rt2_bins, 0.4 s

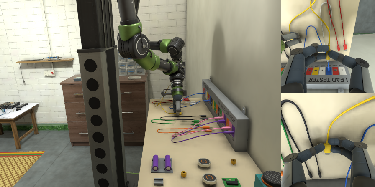R 275 18 798, 1 0 -100, -11 99 0, 9, tips 0 -16 127, 12 9 130, -12 12 130. L 269 193 918, 1 -2 -100, 4 100 -2, 0, tips 0 9 125, 12 -7 129, -12 -9 130. Base. Camera 321 -1067 1225, -21 94 -27, 98 20 -5

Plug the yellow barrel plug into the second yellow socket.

0 128 128 135 128 128 128 255 128 128 128 128 128 128 128 128 128 128 128 128 128 128 128 255 128 128 128 128 128 128 128 128 128 128 128 128
